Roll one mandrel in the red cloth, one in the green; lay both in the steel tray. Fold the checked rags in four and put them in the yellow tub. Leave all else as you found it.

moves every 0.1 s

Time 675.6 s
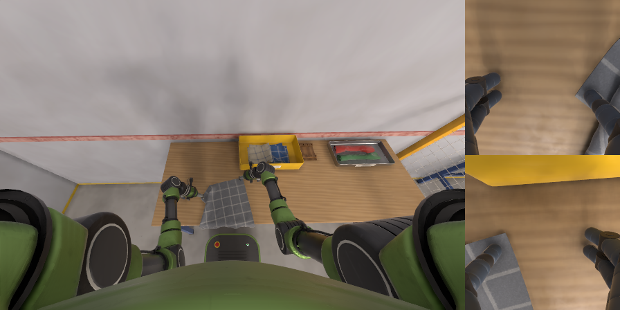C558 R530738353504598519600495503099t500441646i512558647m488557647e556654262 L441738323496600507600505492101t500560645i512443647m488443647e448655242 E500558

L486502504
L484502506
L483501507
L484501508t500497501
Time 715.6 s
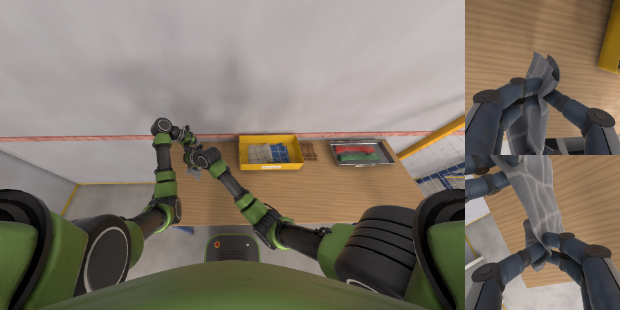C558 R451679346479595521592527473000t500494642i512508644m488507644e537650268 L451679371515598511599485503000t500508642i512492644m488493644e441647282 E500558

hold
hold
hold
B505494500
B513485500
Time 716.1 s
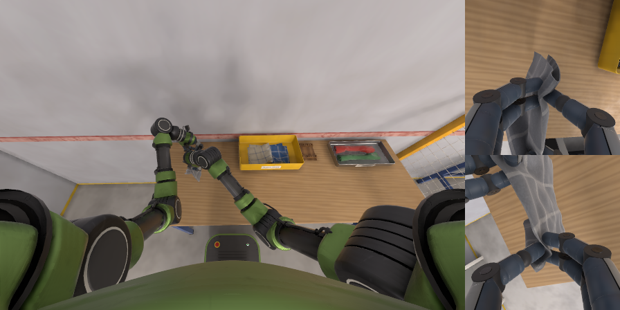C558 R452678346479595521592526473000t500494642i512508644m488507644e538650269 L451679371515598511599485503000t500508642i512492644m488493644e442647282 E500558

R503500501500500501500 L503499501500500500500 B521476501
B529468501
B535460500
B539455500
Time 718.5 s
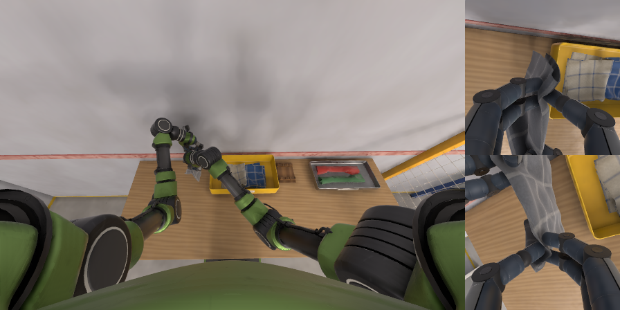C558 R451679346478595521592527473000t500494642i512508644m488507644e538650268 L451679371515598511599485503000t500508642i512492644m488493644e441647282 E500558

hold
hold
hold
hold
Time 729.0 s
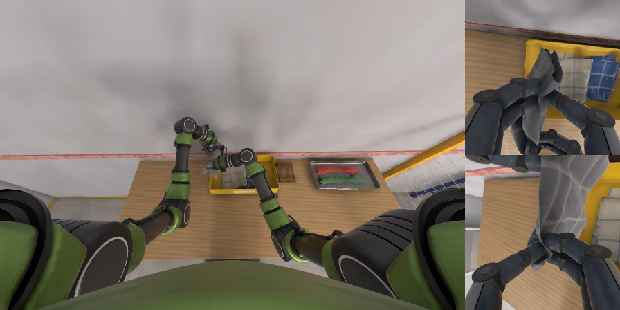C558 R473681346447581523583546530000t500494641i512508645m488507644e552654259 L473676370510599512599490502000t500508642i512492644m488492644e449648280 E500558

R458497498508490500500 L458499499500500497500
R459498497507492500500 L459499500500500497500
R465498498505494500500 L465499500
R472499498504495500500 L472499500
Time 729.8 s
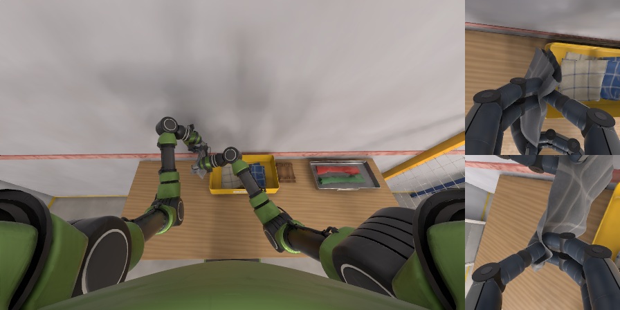C558 R457681346444579524580543543000t500495641i512508645m488507644e546652265 L457676370513598512599487502000t500508642i512492644m488492644e443648281 E500558

hold
hold
hold
hold
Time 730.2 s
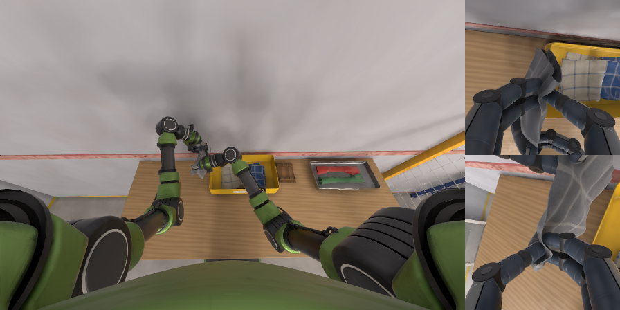C558 R457681346444579524579543543000t500495641i512508645m488507644e546652265 L457676370513598512599487502000t500508642i512492644m488492644e443648281 E500558

hold
hold
hold
hold
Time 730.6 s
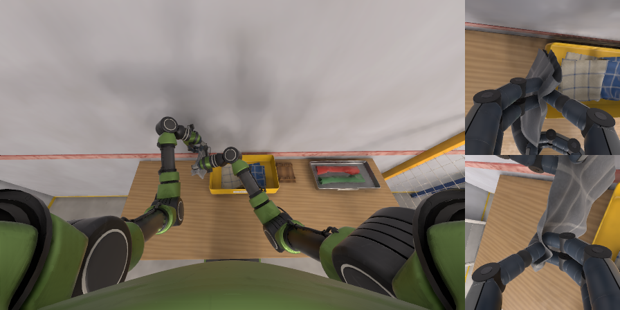C558 R457681346444579524579543543000t500495641i512508645m488507644e546652265 L457676370513598512599487502000t500508642i512492644m488492644e443648281 E500558

hold
hold
hold
R500500498 L501501500
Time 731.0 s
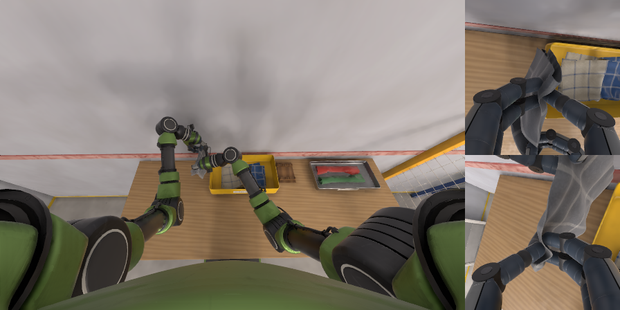C558 R457681346444579524579543543000t500495641i512508645m488507644e546652265 L457676370513598512599487502000t500508642i512492644m488492644e443648281 E500558

R499506498 L500506500
R497513498 L498513500
R496522498 L497522500
R495529498 L496529500
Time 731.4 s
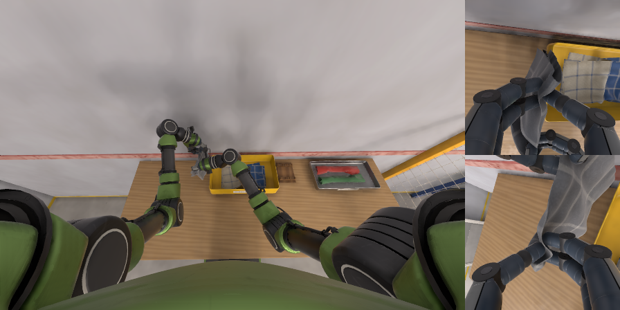C558 R456686346444579524579543543000t500495641i512508645m488507644e546652266 L456681370513598512599487502000t500508642i512492644m488492644e443648280 E500558

R497533498 L497532500
R498533498 L498532500
R502527498 L502527500
R507521498 L507521500
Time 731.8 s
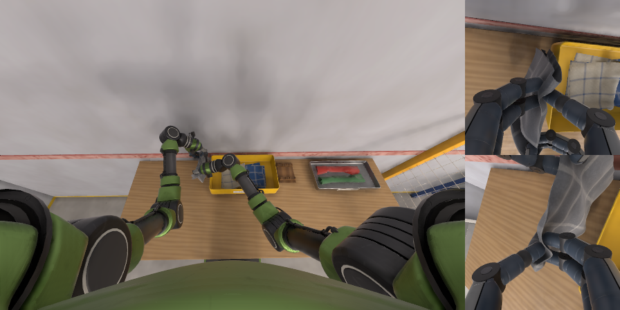C558 R456696346444579524579543543000t500495641i512508645m488507644e545652266 L455692370513598512599487502000t500508642i512492644m488492644e443649278 E500558

R516515499 L516514500
R525512498500500501500 L526511500501500501500
R535510498 L536509500501500502500
R542508498500500502500 L543507500501500503500
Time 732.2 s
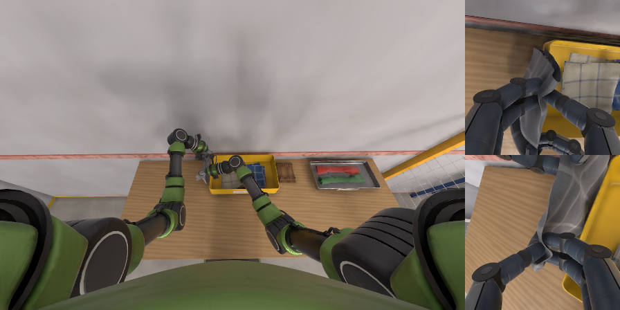C558 R464700346443579524579544543000t500495641i512508645m488507644e548653264 L464696371511599512599489502000t500508642i512492644m488492644e445649277 E500558

R546508498 L547506500500500503500
R547508499 L548507500500500503500
R544510499500500501500 L545509500501499503500
R541512499500500502500 L542511500501499504500
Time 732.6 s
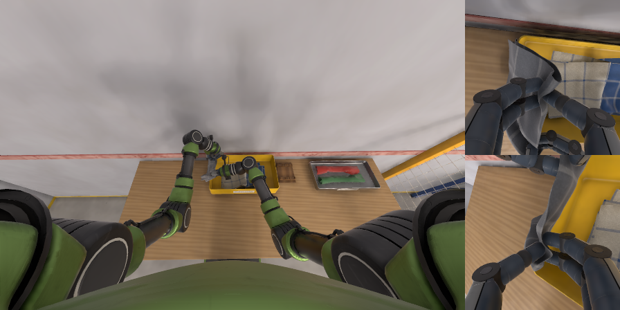C558 R479703347441577524578546543000t500495641i512508645m488507644e552654260 L479699371507599512600493502000t500508642i512492644m488492644e449649277 E500558

R537515498 L538513500500500504500
R535516498499500502500 L535515500500500505500
R533518498 L534517500500500505500
R533521498500500502500 L533519500500500505500
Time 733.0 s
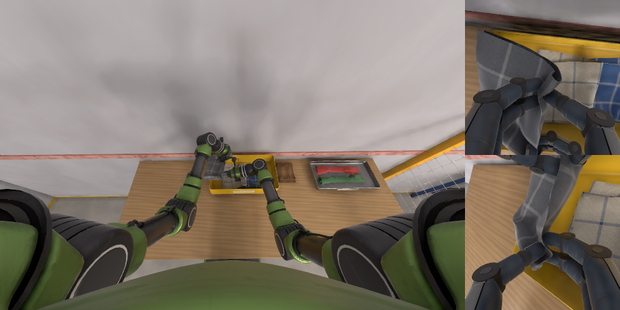C558 R490708347439576524577548543000t500495641i512508645m488507644e555654258 L489704371501599511600498502000t500508642i512492644m488492644e454648279 E500558

R532522498500500502500 L532521501500500505500
R531523498500500502500 L531522500499500505500
R530522498500500502500 L530522500500500505500
R529522498499500502500 L529522500500500504500
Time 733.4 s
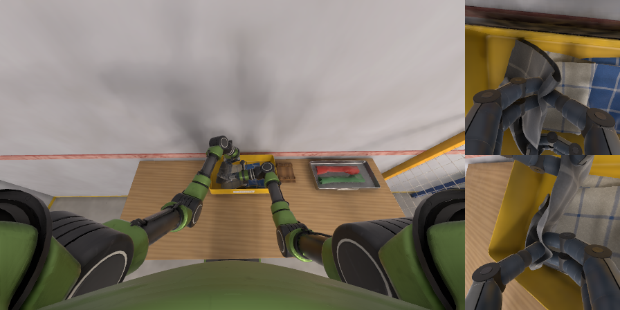C558 R501716347437574524575550543000t500495641i512508645m488507644e556654259 L501713371494599510600506502000t500508642i512492644m488492644e459646283 E500558

R529523498 L529523500501500504500
R528523498499501501500 L527523500500500503500
R526522497499501501500 L525523499501500503500
R523520497498502501500 L522521499
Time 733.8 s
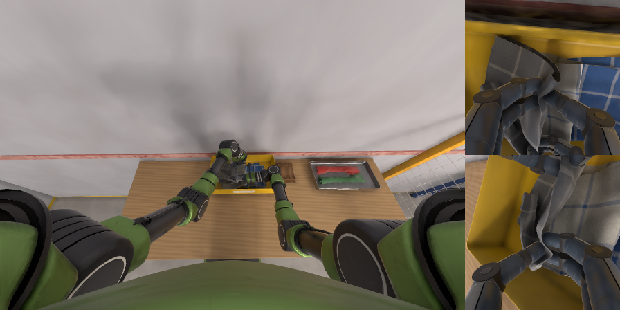C558 R511724347435572524574553541000t500495641i512509645m488507644e558653263 L510721371490599510599510502000t500508642i512492644m488492644e464643287 E500558

R518516498498501501500 L518517499501500501500
R513512497 L513513500500500501500
R508507498 L507507500
hold
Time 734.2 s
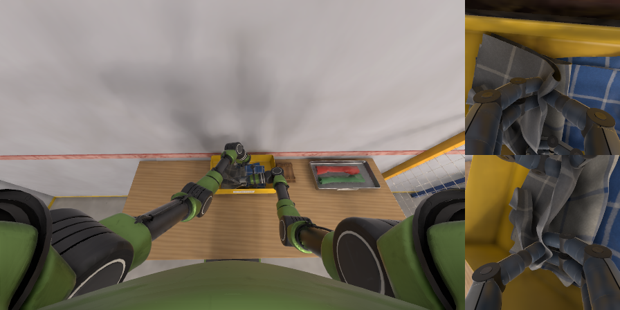C558 R515728347435572524574554540000t500495641i512508645m488507644e559653266 L515725371489599510599511502000t500508642i512492644m488492644e468640291 E500558

hold
L499499499
hold
hold
R502500498t500516491i500484493m500486494 L501499500t500481489i500515493m500515493
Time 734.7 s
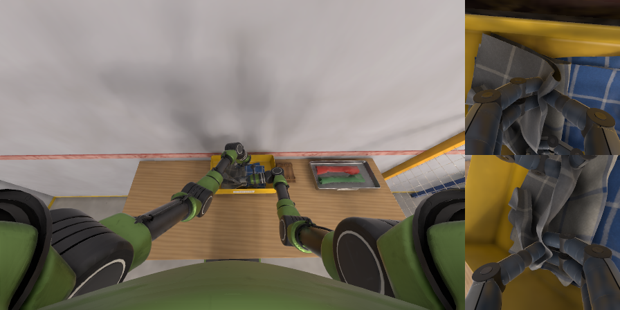C558 R515728347435572524574554540000t500495641i512508645m488507644e559653266 L515726371489599510599511502000t500508642i512492644m488492644e469640291 E500558

R504499498t500514493i500486494m500488495 L503498500t500482491i500514494m500514494
R505499498t500509496i500490496m500492497 L505497500t500487494i500510496m500509496
R506498498t500497501i500500499m500502500 L505497499t500500501i500499500m500499500
R506498498t500489503i500507501m500509502 L505497499t500509503i500492502m500492502
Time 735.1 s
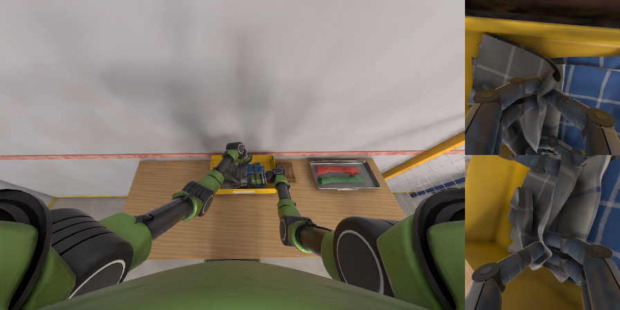C558 R517727346435572524574554540000t500493642i512510645m488508645e559653266 L517725371489599510599511502001t500509643i512491645m488491645e469640291 E500558

R506498498t500488504i500507501m500509502 L505497499t500511503i500490502m500491502
R506498499t500487503i500510502m500511502 L505498499t500514503i500489502m500489502
R506498499t500493501i500506501m500506501 L505498499t500506501i500494501m500494501
R506497500t500494500i500507500m500507500 L505497499t500505500i500495500m500494500
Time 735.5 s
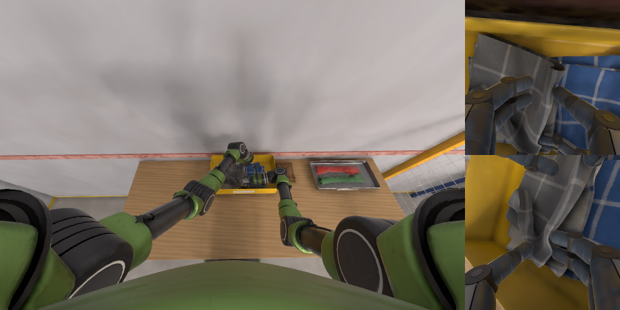C558 R519727346435572524574554540022t500480646i512519647m488519647e560653266 L519724371489599510599511502024t500521646i512481647m488481647e470639292 E500558

R506497499t500497500i500504500m500504500 L506497499t500503500i500496500m500496500
R505497499t500495500i500506500m500506500 L506497499t500505500i500495500m500495500
R505497499i500504500 L505496499
R505493499 L504493498
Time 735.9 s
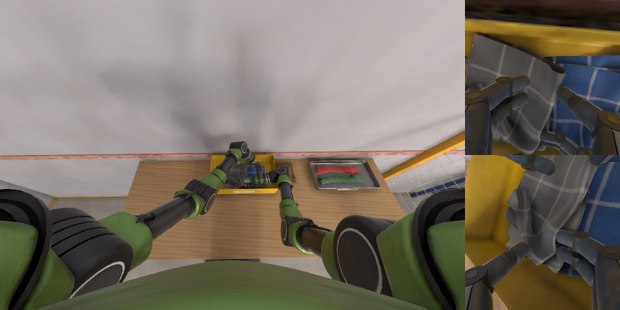C558 R521726346435572524574554540032t500475646i512524647m488524647e560653265 L521724372489599510599511502032t500525646i512476647m488476647e472638293 E500558

R505488499t500498500i500502500m500502500 L504488498i500498500m500498500
R507481498 L504482498m500499500
R509475498500501500500 L504477498t500501500m500499500
R512472496 L503474497
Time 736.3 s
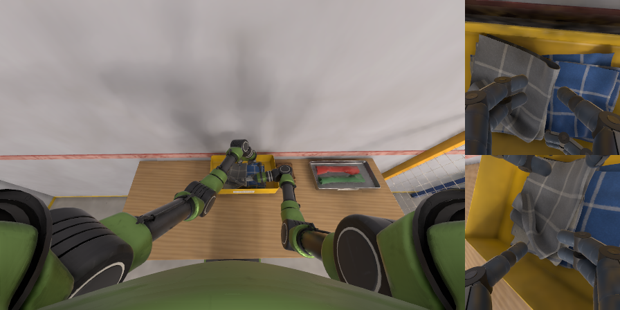C558 R524720346435572524574554540035t500473646i512526647m488526647e560653262 L523717371489599510599511502035t500527646i512474647m488475647e471639291 E500558

R515470495500502500500t500499500i500501500m500501500 L502474497i500499500m500499500
R518471494500503499500 L500478496500497499500
R519472493501505498500 L498483495500494498500t500501500m500499500
R520474491501505498500 L494487494500491497500
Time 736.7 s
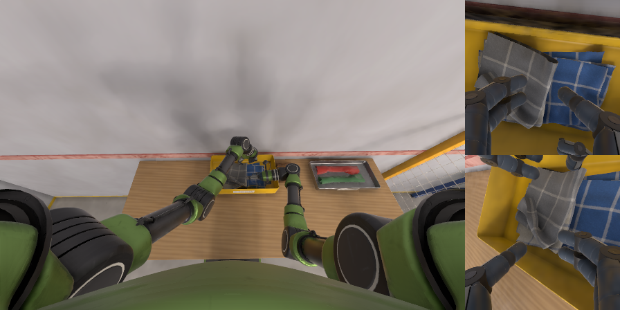C558 R531710344437573527577552537037t500472646i512526647m488526647e559654256 L523710370490599510599509506037t500527646i512474647m488474647e470641288 E500558

R522475488501506498500t500499500i500501500m500501500 L490489493500489496500i500499500m500499500
R524476486500506498500 L485491491500488495500
R525477484500506498500 L481492490500488495500t500501500m500499500
R527479482501506498500 L477493488499488495500
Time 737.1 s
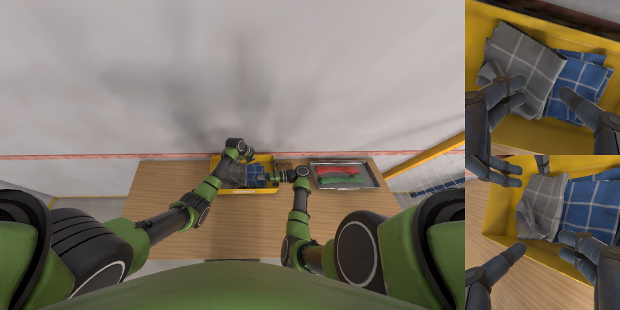C558 R540702340441574532581550531038t500472646i512527647m488527647e558655248 L518707368494599509598504520038t500528646i512473647m488473647e466645283 E500558

R528481481501506498500t500499500i500501500m500501500 L474494487499488495500i500499500m500499500
R528484481501506498500 L472496486499488496500
R526486481500505498500 L472497487500489496500
R521490483500504498500 L476498489500492497500
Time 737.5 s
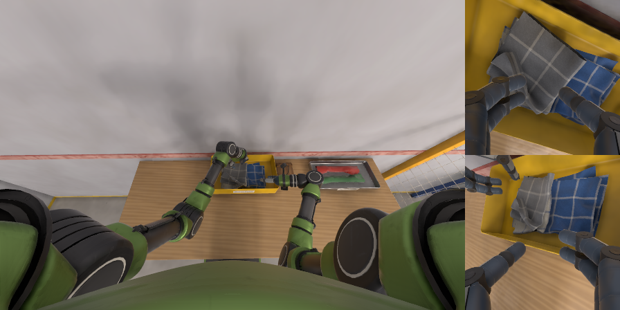C558 R550696334445575536584548526040t500471646i512528647m488528647e555655242 L509706363499600507594499533039t500529646i512472647m488472647e460649275 E500558

R517493487500503499500 L481499491500494498500
R510496492500502499500 L488499494
L494500497500498499500
hold
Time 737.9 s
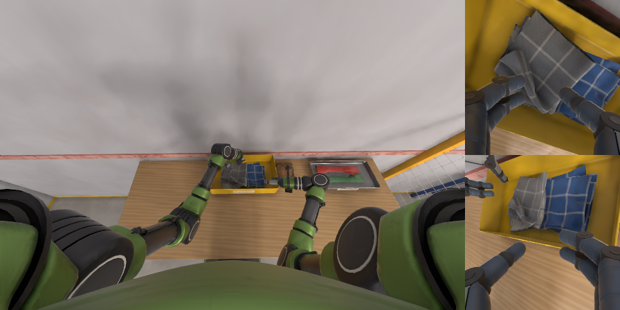C558 R553695332447576538585547524040t500471646i512528647m488528647e554655241 L505706362500600507593497537039t500529646i512472647m488472647e457651271 E500558

hold
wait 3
R499499499 L499499498
hold
L498499499
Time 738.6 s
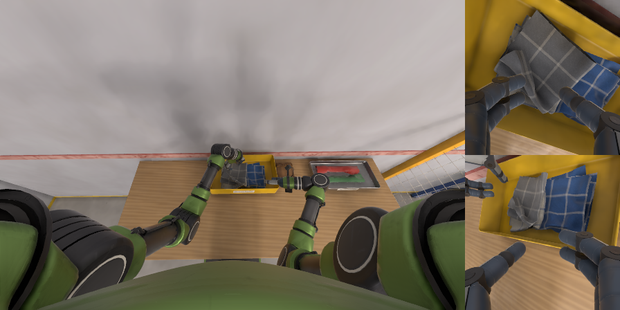C558 R553695332447576538585547524040t500471646i512528647m488528647e554655240 L505706362500600507593497538039t500529646i512472647m488472647e457651270 E500558

hold
hold
hold
L498502499499498501500i500501500m500501500
L495505499498496502500t500499500
